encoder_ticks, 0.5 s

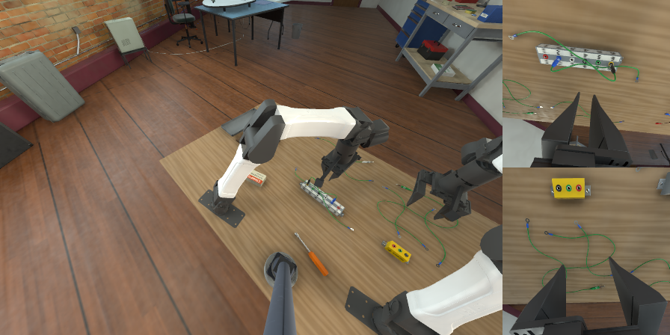R joints 0 24 76 80 89 1, 398 -294 118, 1 1 -100, 1 100 1, 75. L joints 45 27 71 67 96 26, 351 7 116, 25 -10 -96, 31 95 -1, 22. Camera -99 42 637, 49 34 -80, 57 -82 0
2052,2324,2910,2953,3062,2062,75,2562,2356,2860,2814,3144,2348,22

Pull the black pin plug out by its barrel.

2052,2324,2910,2953,3062,2062,75,2492,2310,2945,2804,3181,2512,22
